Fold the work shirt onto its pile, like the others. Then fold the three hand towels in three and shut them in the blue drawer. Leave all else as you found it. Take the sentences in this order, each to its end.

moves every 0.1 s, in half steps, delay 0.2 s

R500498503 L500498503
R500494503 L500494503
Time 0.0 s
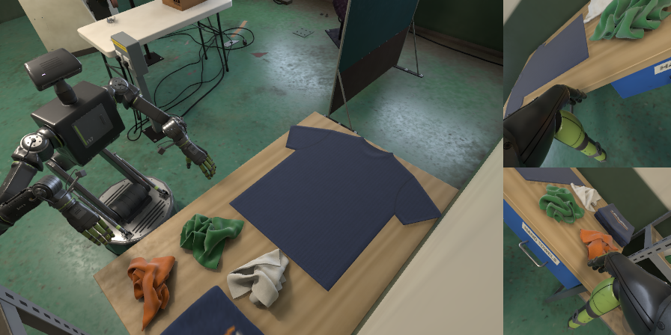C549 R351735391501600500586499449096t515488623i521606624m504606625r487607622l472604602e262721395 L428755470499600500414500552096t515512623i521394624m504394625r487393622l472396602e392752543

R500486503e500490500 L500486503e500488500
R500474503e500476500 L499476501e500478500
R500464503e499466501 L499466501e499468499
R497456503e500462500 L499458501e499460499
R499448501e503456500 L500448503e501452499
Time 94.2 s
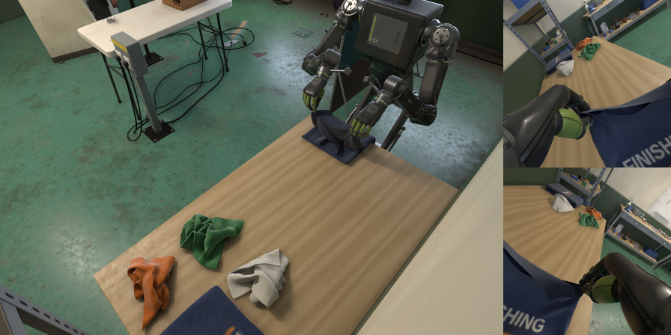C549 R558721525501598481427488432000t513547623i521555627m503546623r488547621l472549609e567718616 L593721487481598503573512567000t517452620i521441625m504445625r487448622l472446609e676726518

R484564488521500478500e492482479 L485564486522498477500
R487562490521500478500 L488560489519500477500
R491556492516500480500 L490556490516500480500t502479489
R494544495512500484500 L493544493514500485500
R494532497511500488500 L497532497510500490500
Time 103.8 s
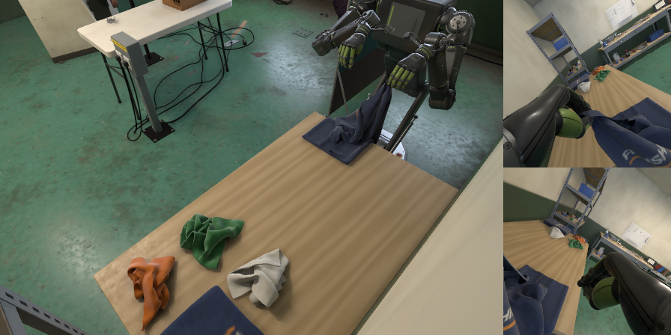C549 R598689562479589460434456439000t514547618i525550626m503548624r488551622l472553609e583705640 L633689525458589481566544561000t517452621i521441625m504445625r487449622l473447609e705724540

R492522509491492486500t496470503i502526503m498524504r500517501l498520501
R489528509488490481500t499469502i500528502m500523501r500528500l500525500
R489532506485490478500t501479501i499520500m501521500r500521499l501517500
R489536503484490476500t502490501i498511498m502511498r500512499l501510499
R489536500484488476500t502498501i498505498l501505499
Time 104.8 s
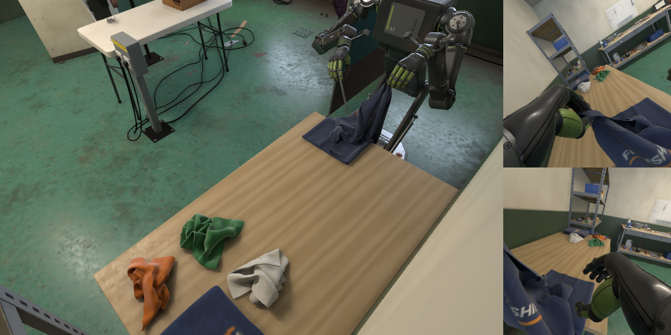C549 R595704562517578440431466436053t513513623i523582627m504580626r487580622l472582609e588718667 L633689525458589482566544561000t517452621i521441625m504445625r487449622l473447609e705724540

R502536477487492474500e516512518
R508536471487492474500t501501501i499500499e517514505
R510532469488494475500
R512530470488494478500
R511524474490496482500
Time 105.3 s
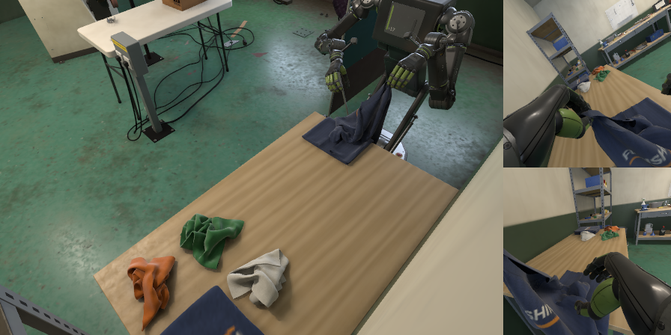C549 R596714555540563433429476434051t514514624i521579626m504580626r487580622l472582609e593722674 L633689525458589481566544561000t517452621i521441625m504445625r487449622l473447609e705724540

R508518480493498487500
R504506490496498493500
hold
R501498501
hold
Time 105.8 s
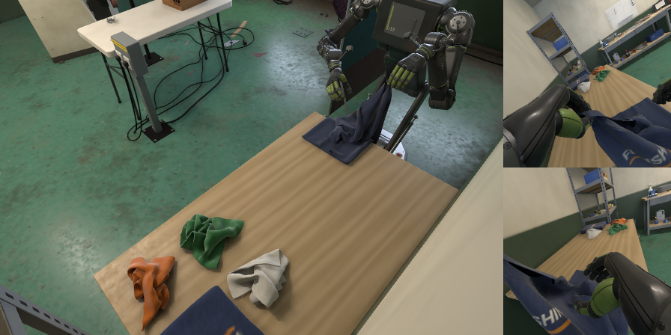C549 R598719550549553431428480433050t514514625i521580626m504580626r487580622l472582609e596725672 L633689525458589481566544561000t517452621i521441625m504445625r487449622l473447609e705724540

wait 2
R501502493497500494500t501492500i500508500m500508500r500508500l500508500
R500506483494498489500
R498510473490496485500r500507500
R498512468488496481500
R500516462487496476500
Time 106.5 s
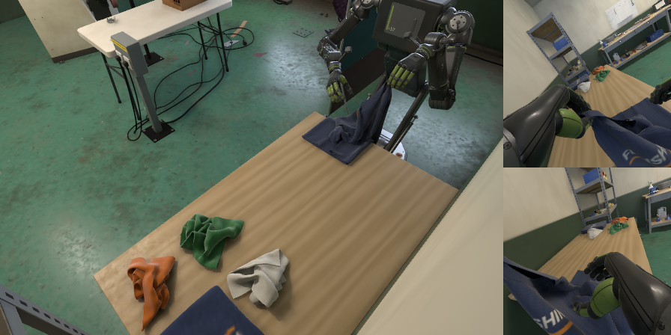C549 R598719548552549430428482433061t515509625i521586626m504585626r487585622l472589609e596725671 L633689525458589481566544561000t517452621i521441625m504445625r487449622l473447609e705724540

R505514460484496474500
R510512463482496475500
R515510464484496476500
R519508466490498485500
R523506467
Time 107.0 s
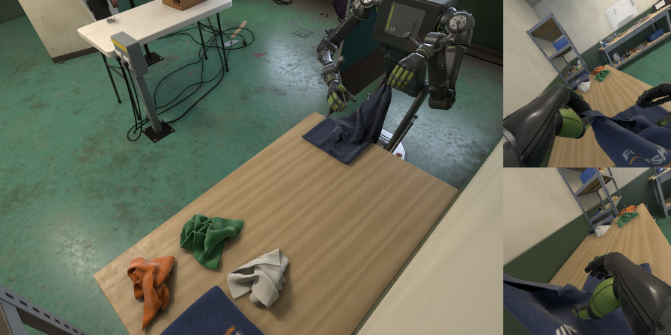C549 R599723537563527427427488432066t515506625i521587626m504587626r487588622l472589609e594724664 L633689525458589481566544561000t517452621i521441625m504445625r487449622l473447609e705724540

R530504465
R533502465
R532502467501502499500
R529502469
R523500475
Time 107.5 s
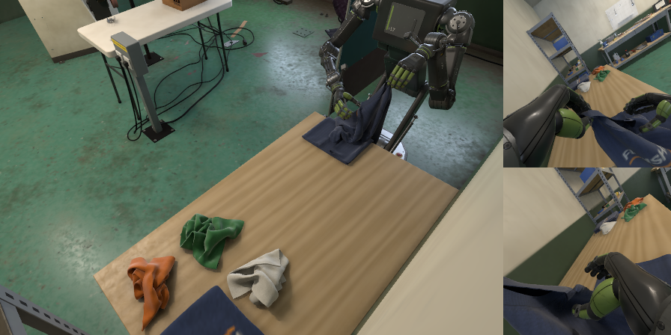C549 R605724527566519427427490432066t515506625i521587626m504587626r487588622l472589609e598725655 L633689525458589481566544561000t517452621i521441625m504445625r487449622l473447609e705724540

R519498482
R510498493 Lt502479488
hold
hold
hold
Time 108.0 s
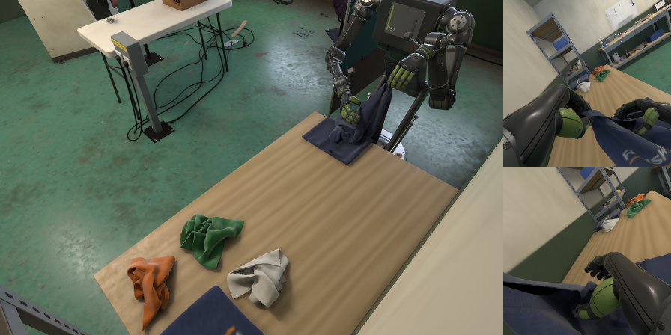C549 R611725521565519427427491432066t515506625i521587626m504587626r487588622l472589609e604728648 L633689524458589482566544561000t517452621i521441625m504445625r487449622l473447609e705724540

hold
R503498500t500504500i500496500m500495500r500495500l500496500
R507498498l500496500
R507498498497498500500t500504500m500495500r500495500l500498500
R507498498t500504500i500496500m500494500r500495500l499502499
Ri500496500m500494500r500495500l499503498
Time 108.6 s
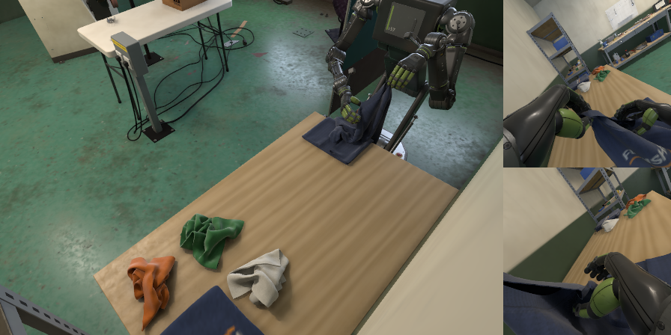C549 R612725520565519427427490432059t516510625i521584626m504583626r487584622l473583611e605728648 L633689525458589482566544561000t517452621i521441625m504445625r487449622l473447609e705724540

R501498501t499504500i500495500m500494500r500495500l499503498
Rt499504500i500495500m500494500r500495500l499508498
Rt500504500i500495500m500494500r500495500
Rt500504500i500494500m500494500r500495500
Rt500504500i500494500m500494500r500495500
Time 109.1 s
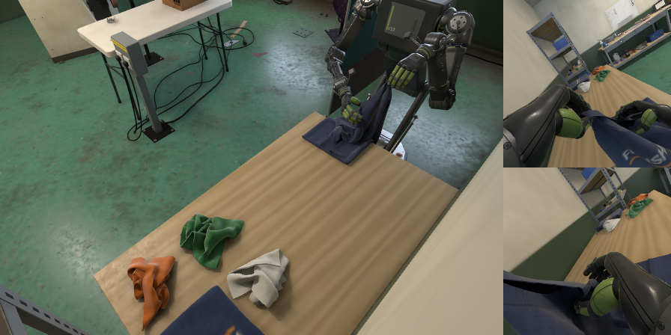C549 R612725520566518427427490432046t515515625i521578626m504574626r487576622l473586610e604727647 L633689525458589482566544561000t517452621i521441625m504445625r487449622l473447609e705724540

Rt500505500i500494500m500494500r500495500
Rt500505500i500494500m500494500r500495500
Rt500505500i500494500m500494500r500495500
Rt500505500i500493500m500494500r500495500
Rt500505500i500493500m500494500r500495500
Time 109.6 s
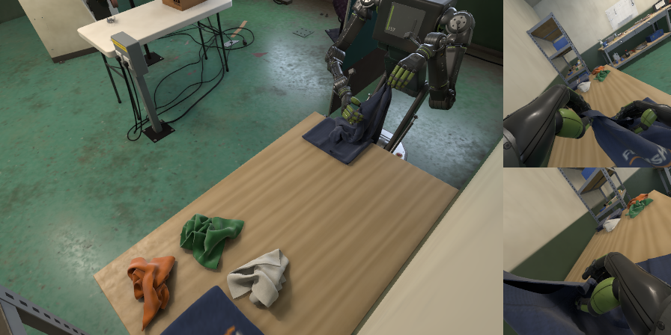C549 R612725520566518427427490432030t515521625i521568626m504565626r487569622l472590609e604727647 L633689525458589482566544561000t517452621i521441625m504445625r487449622l473447609e705724540

Rt500505500i500493500m500494500r500495500
Rt500505499i500493499m500494499r500495500
Rt500505499i500493499m500493499r500495500
Rt500505500i500494500m500494500r500495500
Ri500496500m500495500r500494500
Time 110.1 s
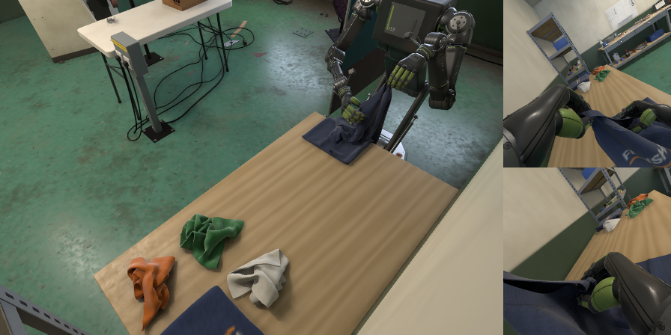C549 R612725520566518427427490432013t515529624i521558625m504556626r487561622l472590609e604727647 L633689525458589482566544561000t517452621i521441625m504445625r487449622l473447609e705724540

Rt500503500i500495500m500495500r500494500
Rt500504500i500494500m500495500r500494500
Rt500505500i500495499r500494500
Ri500495499r500494500
Rt500506500
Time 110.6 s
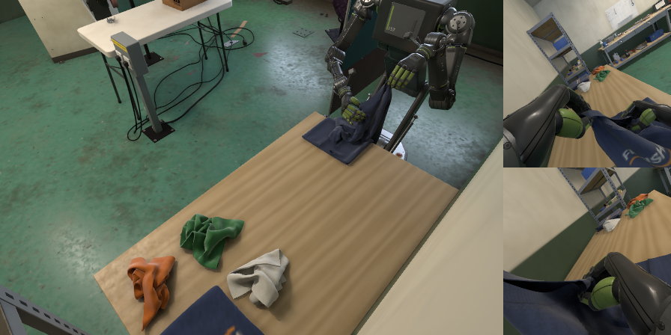C549 R612725520566518427427490432001t515533625i521551626m504548626r488552622l472590609e604727648 L633689525458589482566544561000t517452621i521441625m504445625r487449622l473447609e705724540

Rt500507499
Rt500508499
Rt500509497m501498498
Rt502521492i498489496m501495497l501499500
Rt504533485i497482492m501491495
Rt504536482i497480490m501490494l500498500
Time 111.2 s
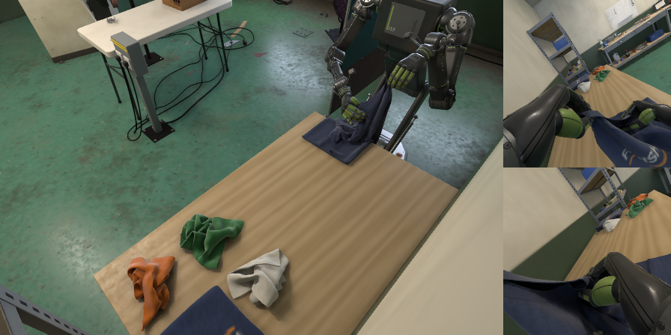C549 R612725520566518427427490432000t515537625i522550626m504547626r488547622l472590609e604727647 L633689525458589482566544561000t517452621i521441625m504445625r487449622l473447609e705724540

Rl500498501
Rl500497501
hold
Rl501500500
Rl500501500
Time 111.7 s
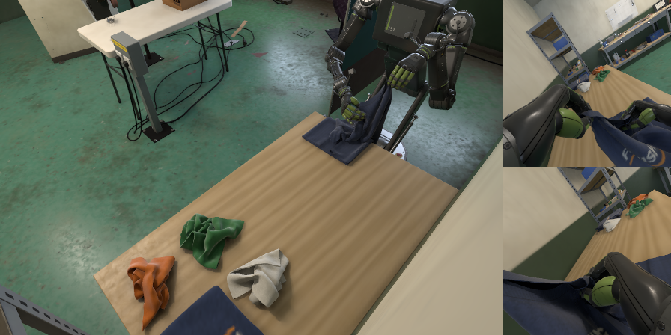C549 R612725520566518427427490432000t515539625i521551626m504547625r488547622l473586610e604727648 L633689525458589482566544561000t517452621i521441625m504445625r487449622l473447609e705724540

R500496506500500503500
R496494513504502507500l500501500
R494490521507502510500
R491486527509502514500
R488484533510504518500
R487484537513504521500
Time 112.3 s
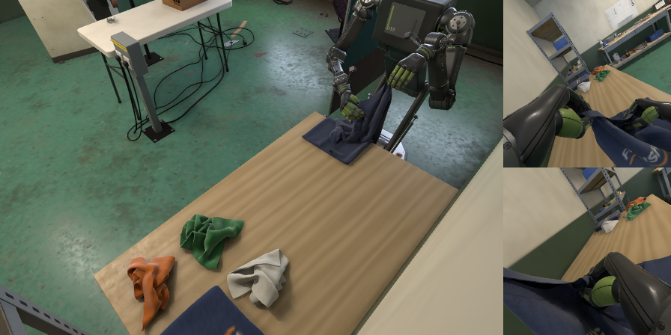C549 R611724523564525427427488432000t515539625i521551626m504547625r488547622l472588610e606729649 L633689524458589482566544561000t517452621i521441625m504445625r487449622l473447609e705724540

R487480537513504521500
R487480537513504521500
R488478536512504522500
R490478534512504522500
R492478534513504521500
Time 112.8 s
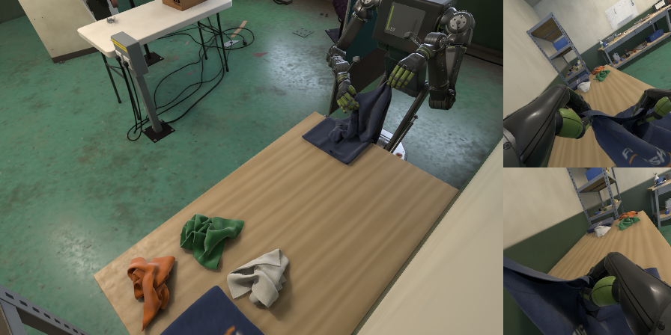C549 R607721532554545429427483433000t515539624i521551626m504547625r488547622l472588610e607731654 L633689525458589482566544561000t517452621i521441625m504445625r487449622l473447609e705724540

R492474534512506519500
R492472534511506521500
R492472534512506522500
R495470534512506522500
R497470533512506522500
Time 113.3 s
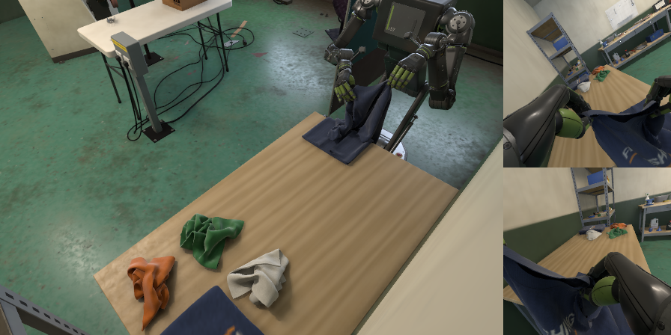C549 R604715541540562433428476435000t515539624i521551626m504547625r488547622l472588610e604730657 L633689525458589482566544561000t517452621i521441625m504445625r487449622l473447609e705724540

R495470531511506521500
R497468530511506521500
R498466528512506522500
R501468525513506521500t505533483
R502468521512506519500
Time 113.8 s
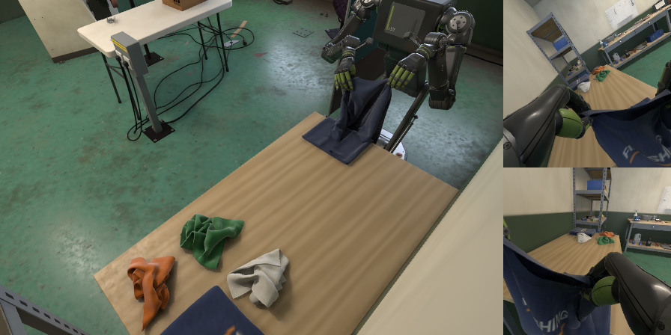C549 R602708550522575438430468437000t515540624i521551626m504547625r488547622l472588610e600727657 L633689525458589482566544561000t517452621i521441625m504445625r487449622l473447609e705724540

R502468518512506519500
R502468518513508521500
R503466517513510521500
R505466515512510519500
R503466514512508519500e480466460
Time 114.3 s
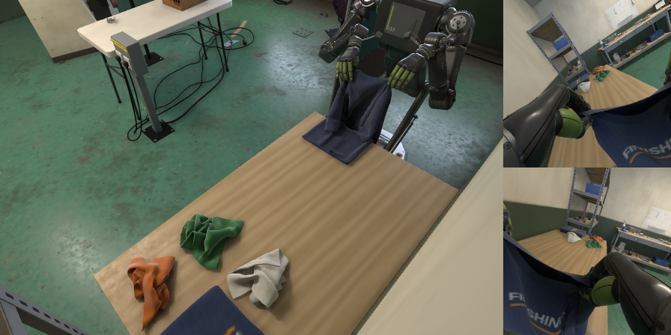C549 R601700555502585447432462437000t515540624i521551626m504547625r488547622l472588610e595722650 L633689525458589481566544561000t517452621i521441625m504445625r487449622l473447609e705724540

R503468514512508519500
R503468511513508518500
R504472507510508515500
R503478506507506513500e485468472
R503486506504504507500e484474485
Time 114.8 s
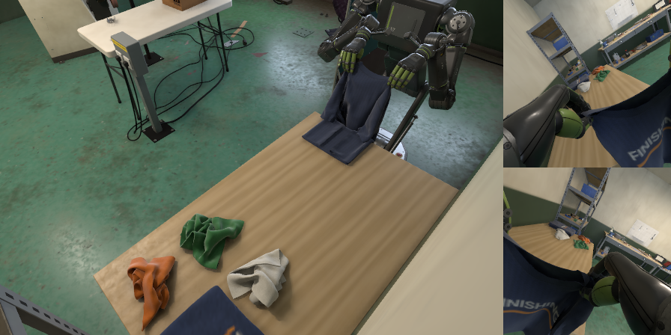C549 R601692559483589457434457439000t515540624i521551626m504547625r488547622l472588610e591714639 L633689525458589481566544561000t517452621i521441625m504445625r487449622l473447609e705724540

hold
hold
hold
hold
hold
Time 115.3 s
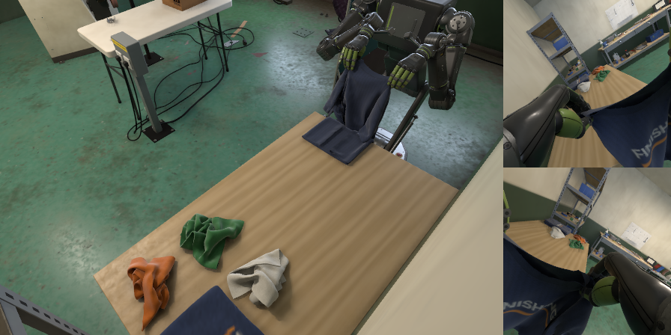C549 R601690559478589460434456439000t515540624i521551626m504547625r488547622l472588610e589709635 L633689525458589482566544561000t517452621i521441625m504445625r487449622l473447609e704724540

hold
hold
hold
hold
hold
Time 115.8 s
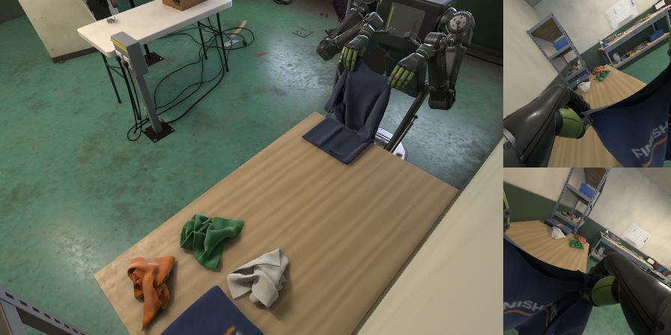C549 R601690559478589460434456439000t515540624i521551626m504547625r488547622l472588610e589709635 L633689525458589482566544561000t517452621i521441625m504445625r487449622l473447609e704724540

hold
hold
hold
hold
R500496503501494501500
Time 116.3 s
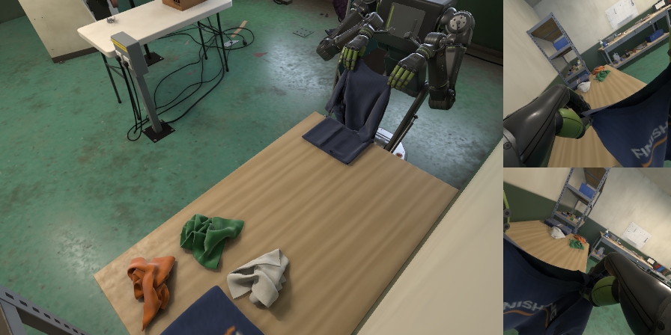C549 R601690559478589460434456439000t515540624i521551626m504547625r488547622l472588610e589709635 L633689525458589482566544561000t517452621i521441625m504445625r487449622l473447609e704724540

R500496503501488501500
R499496504499482501500
R499498504499476501500
R499498504501472501500
R499498504501470501500
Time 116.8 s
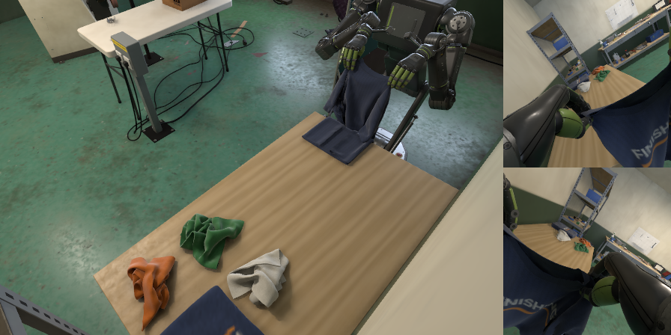C549 R601690559482589458441456433000t515540624i521551626m504547625r488547622l472588610e587710638 L633689524458589482566544561000t517452621i521441625m504445625r487449622l473447609e704724540

R499498504500470500500
R499498504500470500500
R497498503501470501500
R497498503500470503500
R499498501499470501500
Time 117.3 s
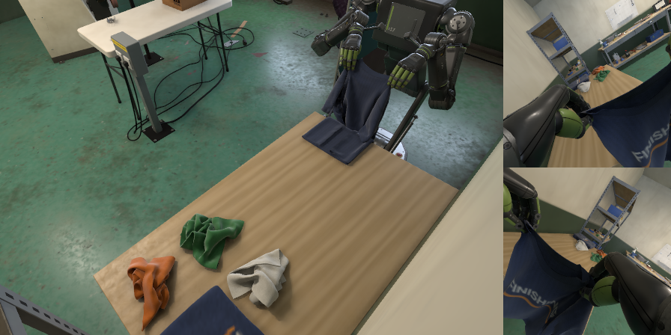C549 R601690560493589456462456418000t515540624i521551626m504547625r488547622l472588610e583710648 L633689525458589482566544561000t517452621i521441625m504445625r487449622l473447609e704724540

R500498503500470500500e483488533
R500498503500470500500
R499496501500470500500
R499498501501470501500
R499498501500470503500
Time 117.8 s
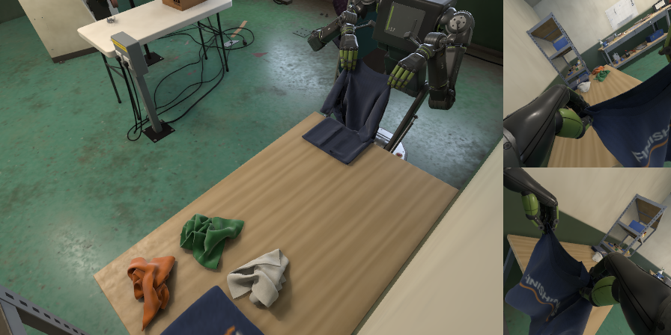C549 R601690560504589456487456411000t514540624i521551626m504547625r488547622l472588610e579707656 L633689525458589481566544561000t517452621i521441625m504445625r487449622l473447609e704724540

R499498501499470501500
R500496503500470500500
R500496503500470503500
R500498500499472504500
R500498500500472503500
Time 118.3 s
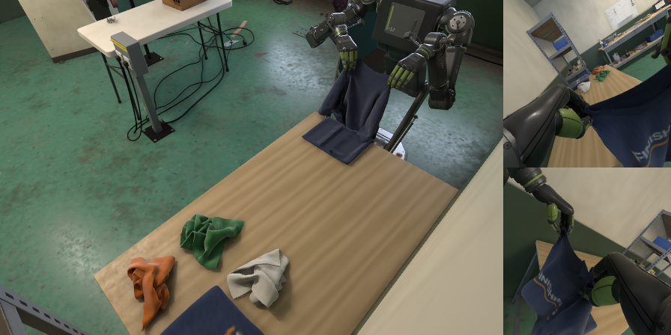C549 R601690560515590459513457411000t514540624i521551626m504547625r488547622l472588610e577704659 L633689525458589481566544561000t517452621i521441625m504445625r487449622l473447609e704724540

R501496501500470503500
R500496503499470504500
R500498503499470504500
R500498500500470503500
R500498500500470503500
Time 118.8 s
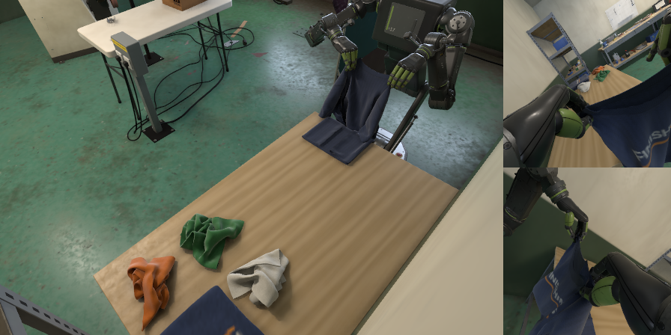C549 R601690560522590463538457418000t514540624i521551626m504547625r488547622l472588610e575702657 L633689525458589481566544561000t517452621i521441625m504445625r487449622l473447609e704724540

R501498501502470504500
R501496501500470506500
R501496501499470504500
R500498500500470503500
R500498500500472503500
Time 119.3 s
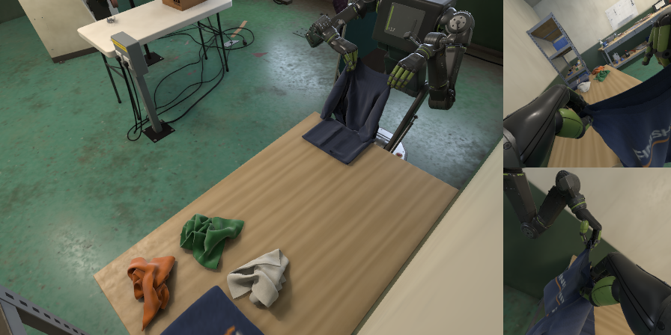C549 R601690560528591470560459432000t514540624i521551626m504547625r488547622l472588610e575699651 L633689525458589481566544561000t517452621i521441625m504445625r487449622l473447609e704724540

R500498500500476503500
R501498501500480503500
R500496503500484503500
hold
hold
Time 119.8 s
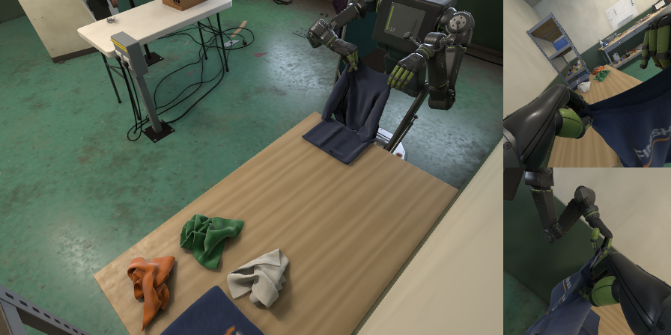C549 R601690559532592477575461447000t514540624i521551626m504547625r488547622l472588610e576695643 L633689525458589481566544561000t517452621i521441625m504445625r487449622l473447609e704724540

hold
hold
hold
hold
R503498503
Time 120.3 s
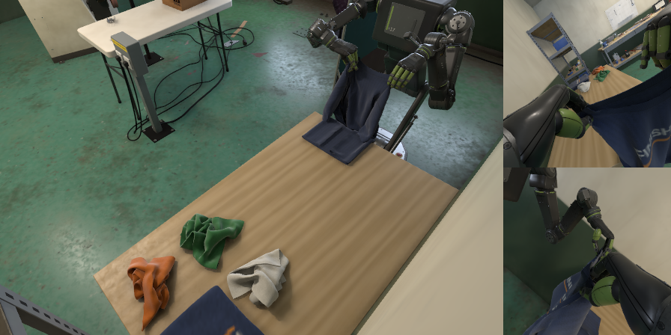C549 R601690559532592478576461449000t514540624i521551626m504547625r488547622l472588610e576695642 L633689525458589481566544561000t517452621i521441625m504445625r487449622l473447609e704724540

hold
hold
hold
R503498500499494499500
R507498496499486499500
R511496491498478496500
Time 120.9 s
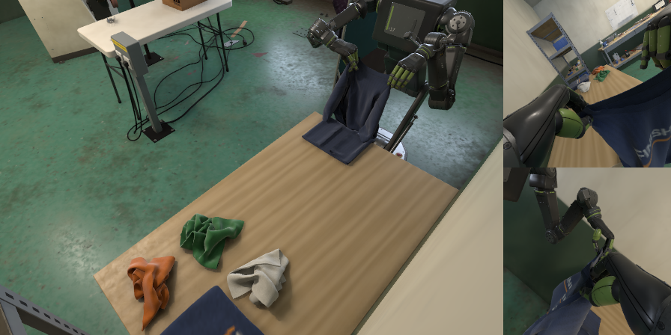C549 R601690559532592478577461449000t514540624i521551626m504547625r488547622l472588610e576695642 L633689525458589481566544561000t517452621i521441625m504445625r487449622l473447609e704724540

R512496487498474496500
R512498490498472496500
R511498491498470496500
R510498493498468496500e510468457
R508496494498466496500e506456462
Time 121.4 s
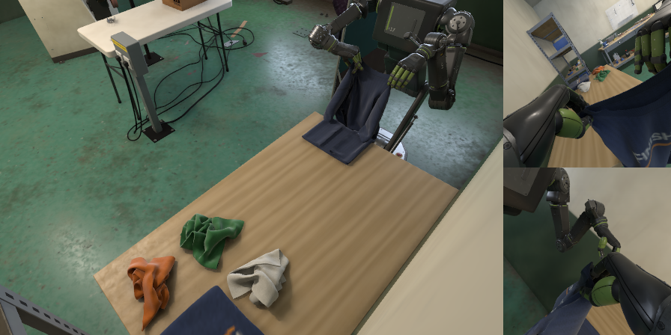C549 R604690557540591485584457467000t514540624i521551626m504547625r488547622l472588610e578692634 L633689524458589481566544561000t517452621i521441625m504445625r487449622l473447609e704724540

R506496497498466496500e507452460
R506496497500468497500e512452459
R506498497500468497500
R506498497500468497500e523452453
R504498498499472499500e519448460
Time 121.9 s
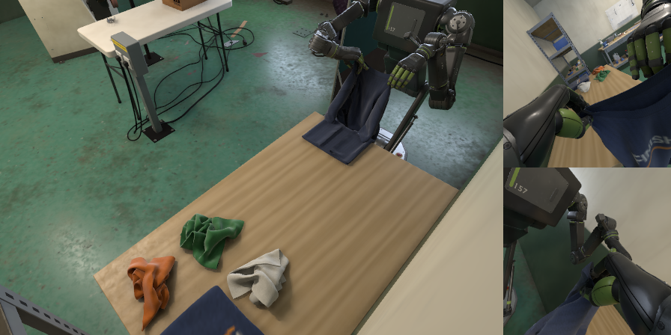C549 R605690555546589498589454494000t514540624i521551626m504547625r488547622l472588610e581682623 L633689525458589481566544561000t517452621i521441625m504445625r487449622l473447609e705724540

R506496500499476499500e516444471
R507498501500480497500e515438476
R510500504501482499500e515432476
R504498504501488499500e518436478 Le500500500
R496496502500496500500e519448482
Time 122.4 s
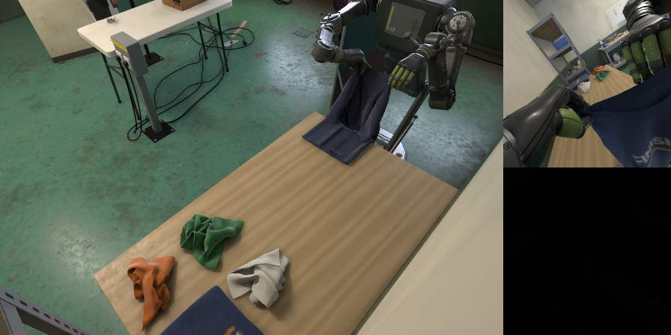C549 R607690555547588508586452515000t514540624i521551626m504547626r488547622l472588610e585668614 L633689524458589481566544561000t517452621i521441625m504445625r487449622l473447609e705724540

R493494502e514472488
hold
R500500506
hold
hold
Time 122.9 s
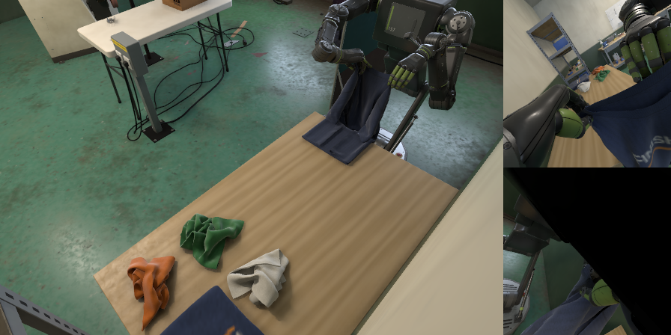C549 R606689554547588510586452518000t514540624i521551626m504547626r488547622l472588610e588657611 L633689524458589482566544561000t517452621i521441625m504445625r487449622l473447609e705724540

hold
R502498507
hold
hold
hold
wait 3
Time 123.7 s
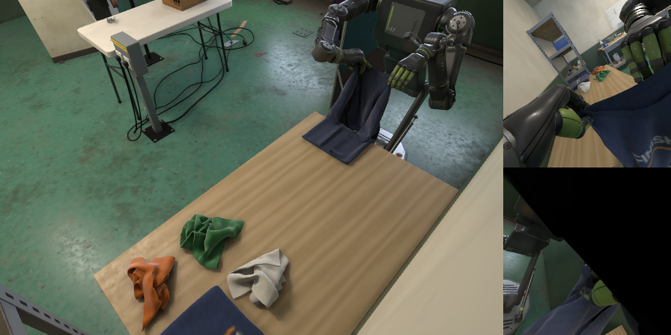C549 R606690555547588510586452517000t514540624i521551626m504547626r488547622l472588610e587657611 L633689524458589482566544561000t517452621i521441625m504445625r487449622l473447609e705724540

hold
R502504504499502501500 L500504503
R500510506499504501500 L500512503501500499500
R499518504499508504500 L499518501
R497522503499510504500e484516520 L497524500501500499500
R496526502499512504500e482524519 L497528500501500499500
R496526502499514504500e479522522 L497528500503500497500
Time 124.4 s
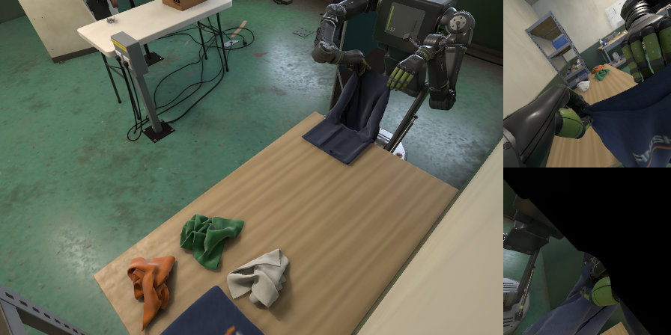C549 R606692555546589508587454515000t514540624i521551626m504547626r488547622l472588610e585657613 L633692524459589482566543561000t517452621i521441625m504445625r487449622l473447609e706725541

R496526502497514506500e482522522 L496528499503500497500e507506507
R496524502497514506500e484524520 L496526499e513510512
R496524502500514506500e486524520 L497526497501500499500
R494522500500514506500e489520517 L497524497503500497500
R493524499500516506500e488518522 L496524496503500497500
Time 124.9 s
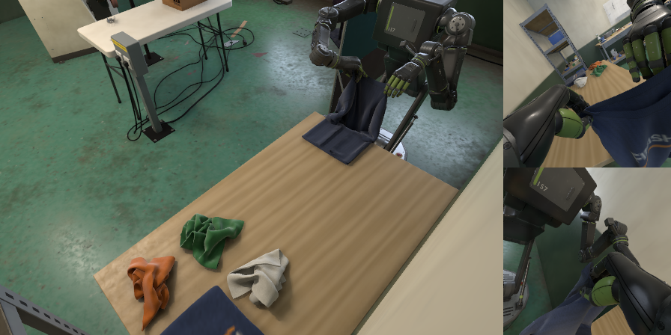C549 R604700554542591502591458504000t514540624i521551626m504547626r488547622l472588610e580663620 L632700524461591484567540562000t517452621i521441625m504445625r487449622l473447609e711728545

R493522499500518506500e487520526 L494522497503500497500
R494520500500520506500e485526527 L494522497503500497500
R493518499500520506500 L493520496503500497500
R493522499500518506500 L493522496504500496500
R491520497500518506500 L491520495503500497500
